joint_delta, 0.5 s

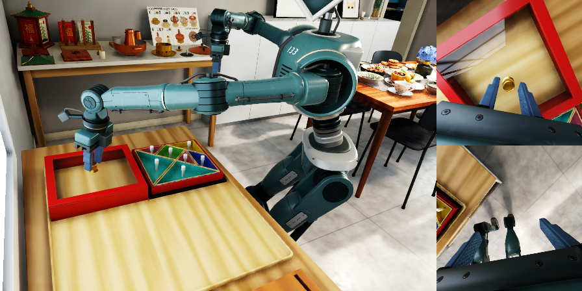R joints 101 51 -85 121 -77 98 -109, 373 -185 236, 0 0 -100, 0 -100 0, 110. L joints 88 28 -105 37 -78 69 -3, 664 329 84, 17 -3 -99, -18 -98 0, 36. Torso joints 362. Base. Camera 255 1090 617, 6 -87 -49, -99 -11 8

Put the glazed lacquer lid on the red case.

L496498501496500496498464 B500500500
